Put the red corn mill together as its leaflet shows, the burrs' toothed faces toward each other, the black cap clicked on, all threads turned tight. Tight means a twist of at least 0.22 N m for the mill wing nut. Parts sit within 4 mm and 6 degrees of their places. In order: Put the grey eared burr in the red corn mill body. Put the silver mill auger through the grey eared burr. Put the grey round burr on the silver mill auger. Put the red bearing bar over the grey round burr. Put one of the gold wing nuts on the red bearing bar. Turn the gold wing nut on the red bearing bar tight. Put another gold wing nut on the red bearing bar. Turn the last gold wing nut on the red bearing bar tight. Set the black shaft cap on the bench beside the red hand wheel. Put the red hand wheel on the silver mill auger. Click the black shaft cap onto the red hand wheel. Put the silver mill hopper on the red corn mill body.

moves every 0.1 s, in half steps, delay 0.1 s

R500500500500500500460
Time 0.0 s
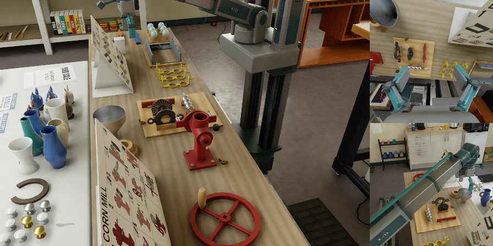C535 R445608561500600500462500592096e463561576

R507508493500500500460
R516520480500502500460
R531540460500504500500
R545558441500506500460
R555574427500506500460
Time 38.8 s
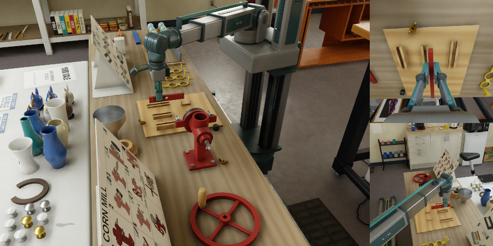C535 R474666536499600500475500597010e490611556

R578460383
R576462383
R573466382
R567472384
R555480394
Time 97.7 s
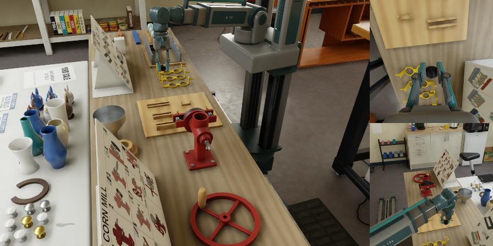C535 R473657590503598482402500481024e493606612

R417460610503492501500
R423446604503492501500
R437438583
R459436554
R479448526500498500500
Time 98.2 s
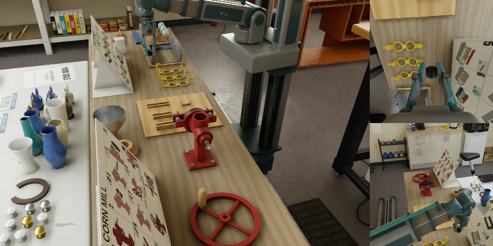C535 R457647611504598483403500476024e478598629

hold
R499486503
hold
hold
hold
hold
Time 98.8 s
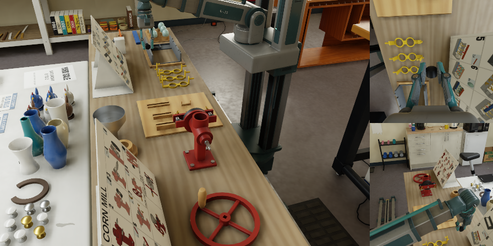C535 R456642613504598483403500475024e476593632

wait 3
B500501500
B501504500
B501509500
B502515500
B503521500
B504526500
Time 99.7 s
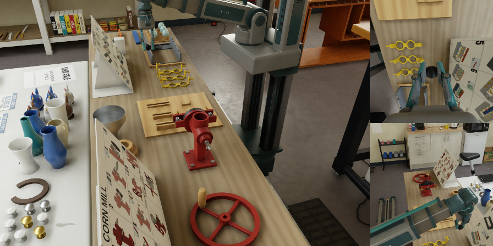C535 R457642609504598483403500475024e477593629

B504530500
B505535500
B506539500
B507544500
B507548500
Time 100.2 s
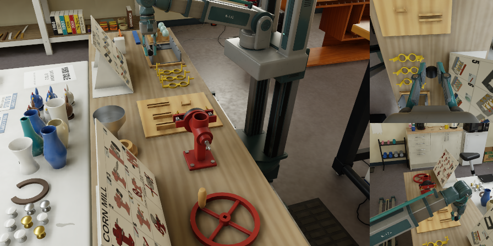C535 R461642592504598483403500475024e481593613

R500500500 B507553500
B508556500
B509560500
B509563500
B509566500
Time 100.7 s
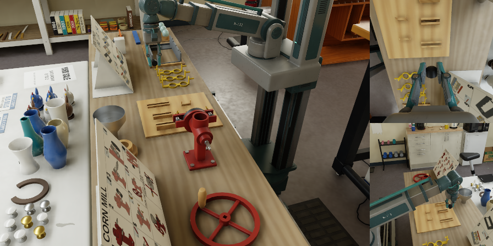C535 R468642564504598483403500475024e487593586

B510569500
B510571500
B511573500
B511575500
B511577500
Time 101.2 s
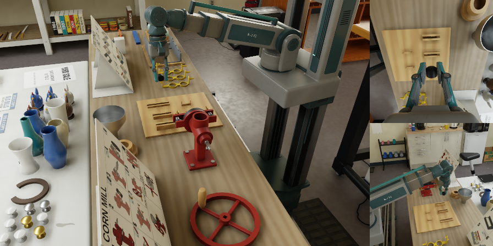C535 R476642533504598483403500475024e496593551

B511578500
B511578500
B511578500
B512579500
B512579500
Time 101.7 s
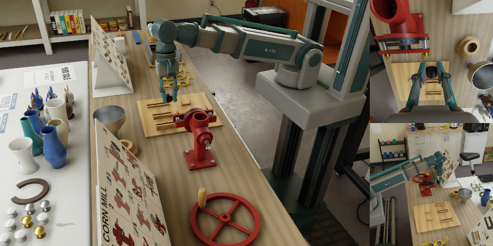C535 R487642490504598483403500475024e506593512

B511578500
B510576500
B511575500
B511574500
B510572500
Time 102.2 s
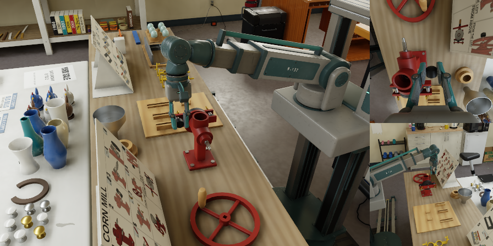C535 R497642451504598483403500475024e516593473

B510569500
B510566500
B509563500
B508560500
B508557500
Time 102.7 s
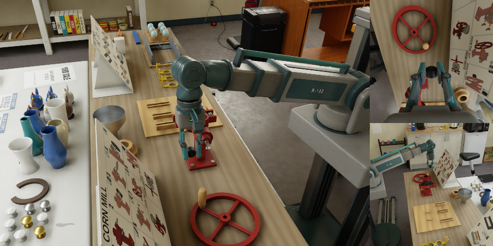C535 R505642420504598483403500475024e525593439

B508553500
B507549500
B506545500
B506540500
B506535500
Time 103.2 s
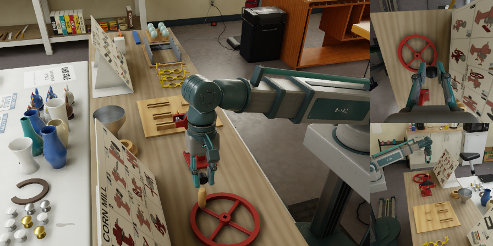C535 R512642392504598483403500475024e532593413

B504531500
B503526500
B503521500
B503515500
B502510500
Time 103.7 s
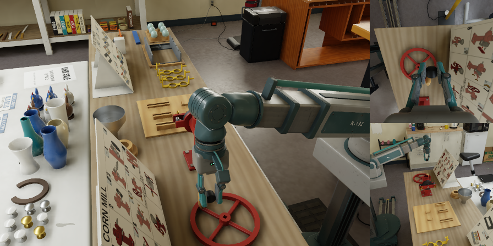C535 R515642378504598483403500475024e536593398

B500505500
hold
hold
hold
hold
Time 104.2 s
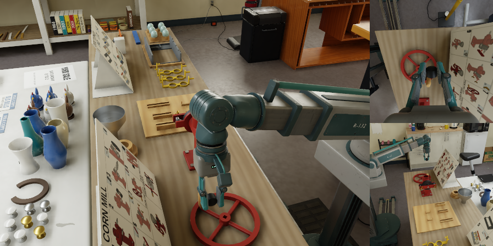C535 R516642377504598483403500475024e536593395

hold
hold
hold
E491500
E470500
E439500
